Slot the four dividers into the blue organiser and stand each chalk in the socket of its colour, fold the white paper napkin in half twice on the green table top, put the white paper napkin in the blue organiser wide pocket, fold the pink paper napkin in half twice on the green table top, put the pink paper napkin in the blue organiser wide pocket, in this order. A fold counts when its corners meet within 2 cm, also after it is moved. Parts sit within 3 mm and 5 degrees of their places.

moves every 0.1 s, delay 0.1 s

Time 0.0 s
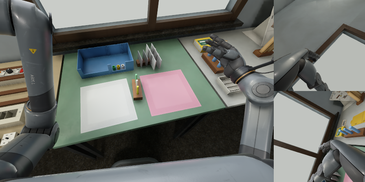C556 R567570350419485557552526581096t517487622i529606624m506607625r482607621e578620228 L427513361528496596593526474096t517513622i529394624m506393625r482393621e424605277

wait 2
Lr501511502
Lr504542495
Lr505563468
Lr504552450
Lr501525456
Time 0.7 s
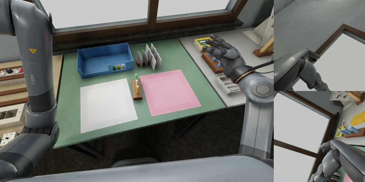C556 R567570350419485557552526581096t517487622i529606624m506607625r482607621e578620228 L427513361528496596593526474096t517513622i529394624m506393625r486436615e424605277

hold
Lr500501493
Lr500500495
Lr500499496
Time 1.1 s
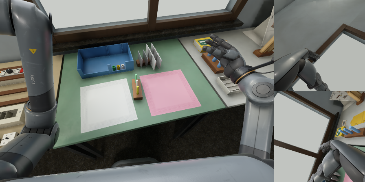C556 R567570350419485557552526581096t517487622i529606624m506607625r482607621e578620228 L427513361528496596593526474096t517513622i529394624m506393625r487460571e424605277

Rr501490501
Rr504458495
Rr505437468
Rr504448448
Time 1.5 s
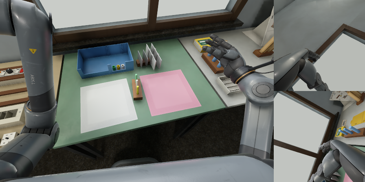C556 R567570350419485557552526581096t517487622i529606624m506607625r483592622e578620228 L427513361528496596593526474096t517513622i529394624m506393625r487460567e424605277

Rr501475453
hold
Rr500500492
Lt500499500
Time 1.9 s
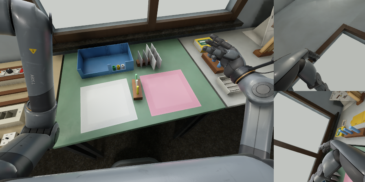C556 R567570350419485557552526581096t517487622i529606624m506607625r487540569e578620228 L427513361528496596593526474096t517513622i529394624m506393625r487460567e424605277

R494507495499495500500t500506502i499494501m500494500 L495502497498499506500t500494502i499506501m500506500
R484518489496487500500t500511502i499489501m500488500 L486506492496499515500t500489502i499511501m500512500
R474524478496478502500t500512502i499489501m500488500 L485519494490500523500t500486502i499511501m500512500
R466523466498469505500t500512500i499488500m500488500e494499488 L493538503481503528500t500489500i499512500m500512500e457495469
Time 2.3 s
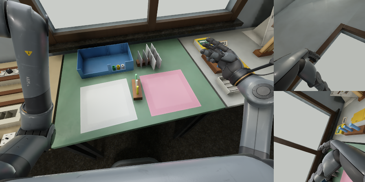C556 R564574347415486550545528585092t517492623i528599625m506601625r487540567e578619226 L424514359527502596590535474091t517508624i528401625m506399625r487460567e419605274

R470509461502467514500t500510500i499488500m500488500e497498491 L500553510474506530500t500491499i499512500m500512500e456490468
R481488465504469526500t500509499i499489500m500488500e496501498 L503560512472509528500t500491499i499511500m500512500e461487470
R494472477500475535500t500511500i499489500m500488500e498502506 L503563509473512527500t500488500i499511500m500512500e466485471
R506461494493481540500t500511500i499489500m500488500e501503512 L503565505474514526500t500487500i499511500m500512500e469483472
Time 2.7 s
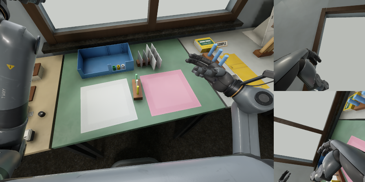C556 R552577331406467509499531595063t517506624i527585625m506586625r487540567e577618223 L423536362525544586567556451062t517494623i527415625m506414625r487459567e402602262

R513460509486485540500t500511500i499488500m500488500e501504517 L503564501476517525500t500489500i499512500m500512500e472482473
R517464519481487539500t500509500i499495500m500495500e499505520 L505564497478521524500t500491500i499505500m500505500e474480474
R517469526477487538500t500504500m500498500 L508562494481524522500t500498500i500504500m500505500
R516475530474486536500t500507499i500494499m500495499r500500499 L509558490484526520500t500498500m500502500
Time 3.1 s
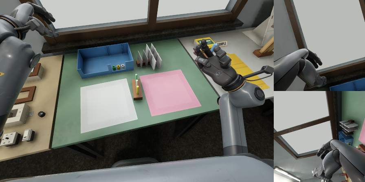C556 R557559333439421502458534584037t517519624i526572625m506572625r487540567e577620229 L425565362519579558529551419036t517480624i526428625m506428625r487459567e390595249

R513481533472486534500t500501500i500498500m500497500 L510551489488527517500t500501500m500501500
R511487534471485533500t500504499i500497499m500498499 L511544489492526514500t500494499i500504499m500503499r500500499
R507492535471485532500t501513497i500494498m500494498r500500498 L510536489495523511500t500498500i500501500m500501500
R504498535470485531500t500501500i500501500m500501500r500500501 L509527491498519508500t500496500i500502500m500502500
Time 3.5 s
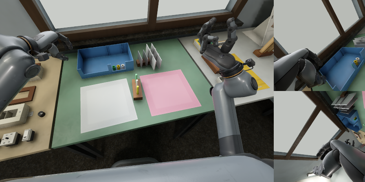C556 R565550348482406530425532557030t517523623i526569625m506569624r487540566e580620237 L429589357514593535483537408032t517479623i526430625m506430625r487459567e383587241

R500502534469484530500r500500501 L506517494499513505500t500500501i500499500m500499500
R496506532469485530500 Li500499500m500499500r500500501
R493511530468485530500 L501501499500501500500t500501500
R490514527468486529500 L500500500
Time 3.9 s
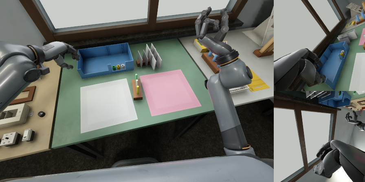C556 R566551364510427568404511527029t517525623i526570624m506570624r487540567e589617243 L431597354512595530463532413029t517476624i526431625m506430624r487460566e381584239

R487517524467487528500
R484520521466488528500
R482523517465490528500
R481526513464492528500
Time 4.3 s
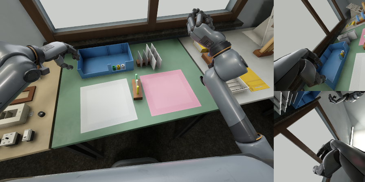C556 R561560376517474595403478511030t517524623i526570624m506570624r487540567e602609250 L431597354513595530463533413030t517477624i526430625m506430624r487459567e381584239

R480527508464494528500e520478515
R480528503464496527500e514481516
R480529498463499526500
R482530495461502525500
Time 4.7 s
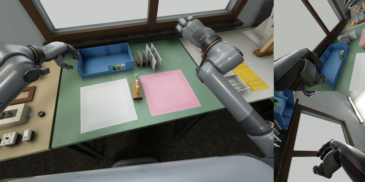C556 R553573380507531595418448523030t517524623i526570624m506570624r487540567e610599257 L431597354513595530463533413030t517477624i526430625m506430624r487459567e381584239

R484529491462505523500
R487527487464508520500
R491524485468510516500
R494521485472511513500
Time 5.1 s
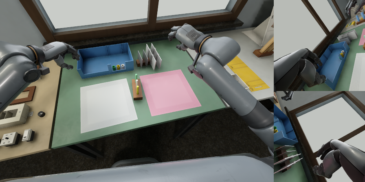C556 R545587375494576564440446559030t517524623i526570624m506570624r487540567e611596263 L431597354513595530463533413030t517477624i526430625m506430624r487459567e381584239

R497517487477511510500
R499515488480511508500
R500509491486508505500
R500504496
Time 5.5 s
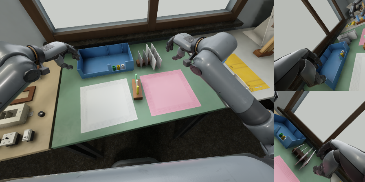C556 R543596368488593535460464584030t517524623i526570624m506570624r487540567e608598266 L431597354513595530463533413030t517477624i526430625m506430624r487459567e381584239

hold
hold
hold
R500496500e499498500 L500497500e500496500
R500489500e499491500 L500490500e500489500
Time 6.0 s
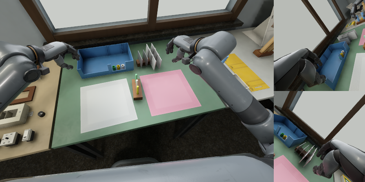C556 R543597367487595530463467587030t517524623i526570624m506570624r487540567e608598267 L431597354513595530463533413030t517477624i526430625m506430624r487459567e381584239

R500482500e499483500 L500482500e500482500
R500478500e500478500 L500477499e500478500
R500477500e500478500 L500477499e500477500
R500482500e500481499 L500482500e500480500
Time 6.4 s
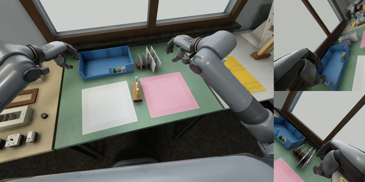C556 R543597367487595530463467587030t517524623i526570624m506570624r487540567e608598267 L431596354513594530463533413030t517477624i526430625m506430624r487459567e381583239

R500490500e500488499 L500490500e500488500
hold
hold
hold
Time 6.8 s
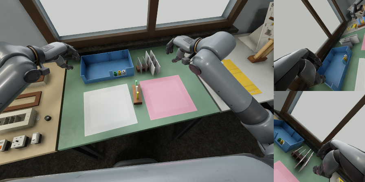C556 R543597367487595530463467587030t517524623i526570624m506570624r487540567e608598267 L431597354513595530463533413030t517477624i526430625m506430624r487459567e381583239

hold
L500499500 B502500502
B511500511
B526501526
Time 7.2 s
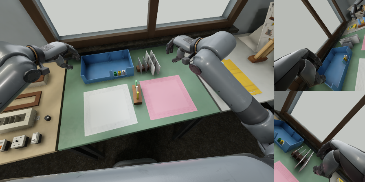C556 R543597367487594530463467587030t517524623i526570624m506570624r487540567e608598267 L431597354513594530463533413030t517477624i526430625m506430624r487459567e381583239

R498501503 B539502541
L497504505 B545502546
B540501539
B526501524
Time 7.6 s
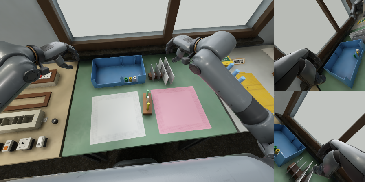C556 R543597367487595530463468587030t517524623i526570624m506570624r487540567e609598262 L431597353513595530463532413030t517477624i526430625m506430624r487459567e382583237

R502497495
L503495494
R503497495
hold
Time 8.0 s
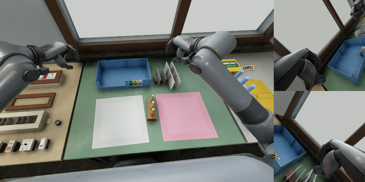C556 R543597367487594530463467587030t517524623i526570624m506570624r487540567e607598268 L431597354513594530463533413030t517477624i526430625m506430624r487459567e381583240

hold
hold
hold
hold
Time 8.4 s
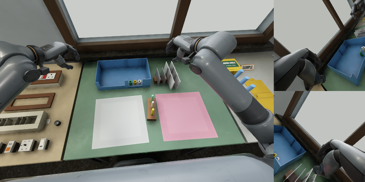C556 R543597367487595530463468587030t517524623i526570624m506570624r487540567e608598266 L431597354513595530463533413030t517477624i526430625m506430624r487459567e381583239

hold
hold
R502505502500493498500t500504500i500496500m500496500
R505509502500485496500t500505500
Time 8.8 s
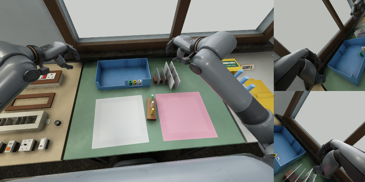C556 R543597367487595530462468587030t517524623i526570624m506570624r487540567e608598267 L431597354513595530463533413030t517477624i526430625m506430624r487459567e381583239

R508512503501479494500i500496500m500496500
R509513504501476493500t500504500i500495500m500496500
R510514506501475493500t500503500m500496500
R509515506501474493500t500503500i500496500m500496500
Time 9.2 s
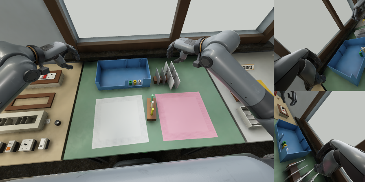C556 R547603369487596527434472570019t517529623i525564625m506565624r487540567e613591267 L431597354513595530463533413030t517477624i526430625m506430624r487459567e381583239

R509515505501474493500t500506498i500497499m500497499r500500499
R509514504501474493500t500501500i500499500m500499500r500501500
R509514504501474492500t500503499i500498499m500498499r500500499
R509514505501474492500t501508498i500495499m500496499r500500498
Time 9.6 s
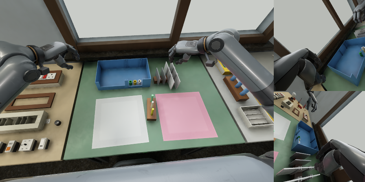C556 R551609371488596523410479539012t517533623i525561624m506562624r487541566e615585272 L431597354513595530463533413030t517477624i526430625m506430624r487459567e381583239

R508514505500474493500t500499501i500501501m500500501r500500501
R508514504500474493500t500501500i500501500m500500501r500500501
R508513504501476493500t499495502i500503501m500502501
R507511504501480494500
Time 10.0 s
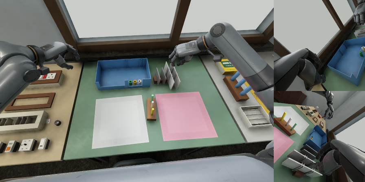C556 R554615372490598519401489502009t517535623i525560624m506560624r487540567e611582282 L431597354513595530463533413030t517477624i526430625m506430624r487459567e381583239

R506509503501483495500
R505507502501487496500
R503504501500493497500t500499500
hold
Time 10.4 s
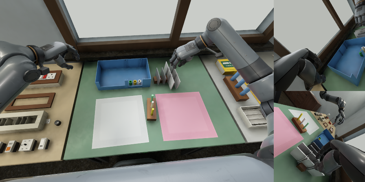C556 R557619374492598519402496480013t517533624i525562625m506561624r487540567e607581289 L431597354513595530463533413030t517477624i526430625m506430624r487459567e381583239

R500500500
hold
R500501500499500501500
R501504500495500504500
R501508500490500508500
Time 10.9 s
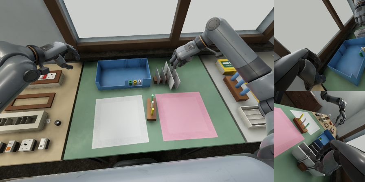C556 R557619374491598517402495479013t517532624i525562625m506561624r487540567e606581290 L431597354513595530463533413030t517477624i526430625m506430624r487459567e381583239

R501510500487500510500
R501512500487500509500
R501513500490500507500
R500514500494500503500
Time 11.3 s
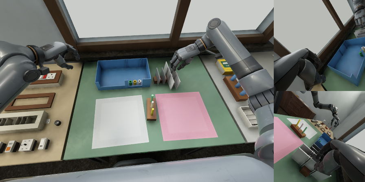C556 R557624373478598499404478481013t517532624i525562625m506561624r487540567e601582294 L431597354513595530463533413030t517477624i526430625m506430624r487459567e381583239

R500512500498500496500
R501508500501500490500
R501503500502500491500
hold
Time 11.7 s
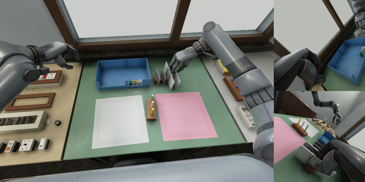C556 R558628373485599497403484482013t517532624i525562625m506561624r487540567e599583296 L431597354513595530463533413030t517477624i526430625m506430624r487459567e381583239

R500500500
hold
Rt500503500i500497500m500497500
R498499499501500498500t500505500i500495500m500495500
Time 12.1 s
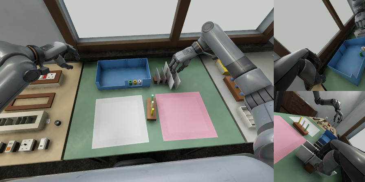C556 R558628373486599497403486482013t517532624i525562625m506561624r487540567e599583296 L431597354513595530463533413030t517477624i526430625m506430624r487459567e381583239

R495499499501500496500t500505500i499495500m500495500
R495499499501500496500t500505500i499494500m500495500
R495499499500500497500t500505500i499494500m500495500
R498500499500500498500t500505500m500495500
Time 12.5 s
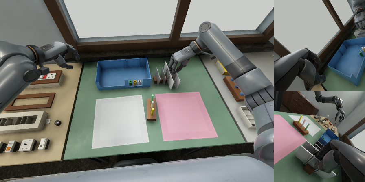C556 R556628373491600499402491482002t517537624i524556625m506555625r487540567e600582295 L431597354513595530463533413030t517477624i526430625m506430624r487459567e381583239

Rt501504499i500497499m500499499
R500500500t502512495i500494497m500496497r500500498
R500498500t503519492i499491496m500493496r500500497
R500485500t502519492i499490496m500492496
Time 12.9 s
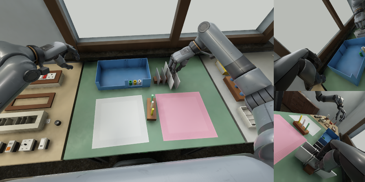C556 R556628373492600499402492482000t517539624i524554625m506554624r487540566e600582295 L431597354513595530463533413030t517477624i526430625m506430624r487459567e381583239

R500470500t502519493i499489496m500491496r500500497
R497458500r500500497
R492455500
R476466501500501500500i499489495r500500497
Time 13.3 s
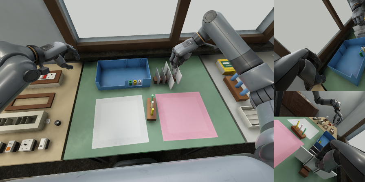C556 R555614373492600499402492482000t516540623i524554625m506553624r487540562e601579296 L431597354513595530463533413030t517477624i526430625m506430624r487459567e381583239

R459482502
R449493502
R447497502500501500500r500501498
R447498502e479501514
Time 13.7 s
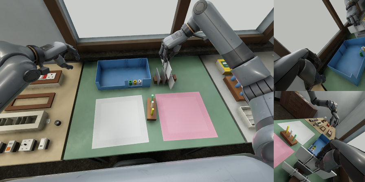C556 R537607374493600499402493483000t516540623i524554625m506553624r487540559e597578301 L431597354513595530463533413030t517477624i526430625m506430624r487459567e381583239

R448499502500501501500e477501514
R447499502500501501500r500501498e475500514
R447499503
R448498503501501500500
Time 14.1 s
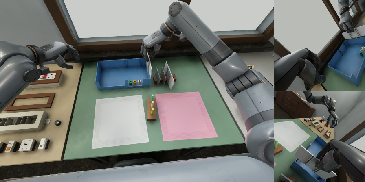C556 R514607375492600498402492484000t516540623i524554625m506553624r487542557e586578307 L431597354513595530463533413030t517477624i526430625m506430624r487459567e381583239

R450499502
R456499501
R464499501500501501500
R473503501
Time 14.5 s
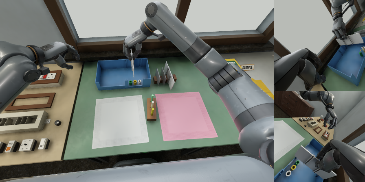C556 R494607375493600499401493485000t516540623i524554625m506553624r486542556e573577312 L431597354513595530463533413030t517477624i526430625m506430624r487459567e381583239

R481506501
R491505500
R498501500
hold
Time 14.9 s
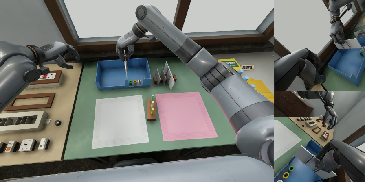C556 R487609376492600499401492486000t516540623i524554625m506553624r486542556e567577314 L431597354513595530463533413030t517477624i526430625m506430624r487459567e381583239

hold
hold
R499505501500501500500
R499511503500501501500
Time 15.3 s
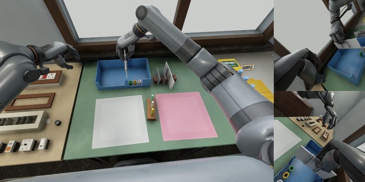C556 R487609376492600499401492486000t516540623i524554625m506553624r486542556e567577314 L431597354513595530463533413030t517477624i526430625m506430624r487459567e381583239

R500513502
R500512500
R500508500
hold
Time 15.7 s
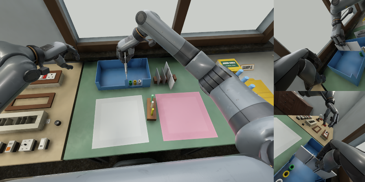C556 R487614376491600499401491486000t516540623i524554625m506553624r486542556e566579313 L431597354513595530463533413030t517477624i526430625m506430624r487459567e381583239

hold
hold
R500507499
R500515499
R500519500
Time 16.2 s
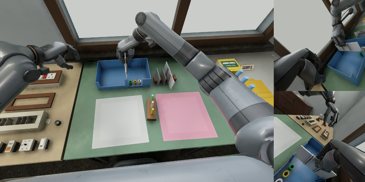C556 R487615377491600499401491486000t516540623i524554625m506553624r486542556e566580313 L431597354513595530463533413030t517477624i526430625m506430624r487459567e381583239

R500519500501501501500
R500519500
R501518500
R500515500
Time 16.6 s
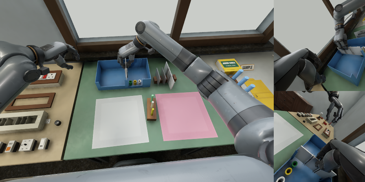C556 R487625377490600500401490487000t516540623i524554625m506553624r486542556e566584311 L431597354513595530463533413030t517477624i526430625m506430624r487459567e381583239

R500513499
R500507500
hold
hold
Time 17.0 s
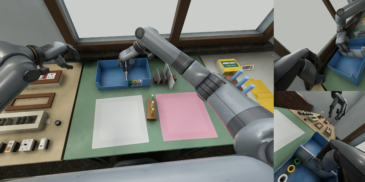C556 R487629376490600500401490487000t516540623i524554625m506553624r486542556e565585310 L431597354513595530463533413030t517477624i526430625m506430624r487459567e381583239

hold
Rt502510497i500495498m500496498
Rt499500500i500499500m500499500
Rt500499500i500501500m500501500
Rt500499500i500502500m500502500
Rt500498500i500502500m500502500
Rt500498500i500503500m500503500
Rt500494500i501506500m500506500r500499504
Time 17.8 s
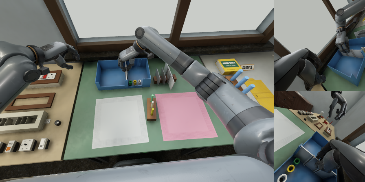C556 R487629377490600500401490487002t516537624i524556625m506556625r486542556e565585310 L431597354513595530463533413030t517477624i526430625m506430624r487459567e381583239

Rt500496500i500505500r500499505
Rr500500506
Rr500499506
Rr500499505
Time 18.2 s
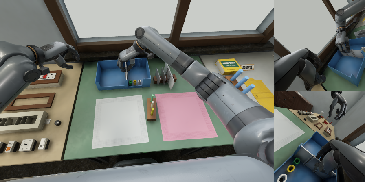C556 R487629377490600500401490487012t516532624i525562625m506561625r487541561e565585310 L431597354513595530463533413030t517477624i526430625m506430624r487459567e381583239

hold
Rr500500502
hold
R502493499
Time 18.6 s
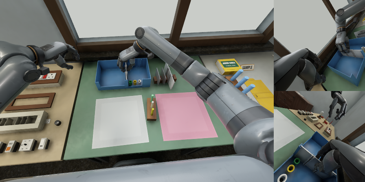C556 R487629377490600500401490487013t516532624i525562625m506561625r487540566e565585310 L431597354513595530463533413030t517477624i526430625m506430624r487459567e381583239

R505480499501500500500
R517474498505499500500
R535478495511499500500e542501488
R548487493514499500500
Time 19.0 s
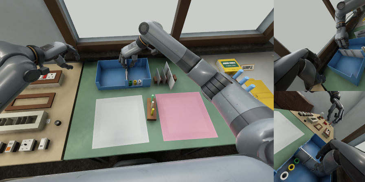C556 R493621376490599505401491486013t516532624i525562625m506561625r487540567e570584310 L431597354513595530463533413030t517477624i526430625m506430624r487459567e382583239

R553491493514499500500
R553494494512499500500
R553496494508499500500
R552499495503498500500
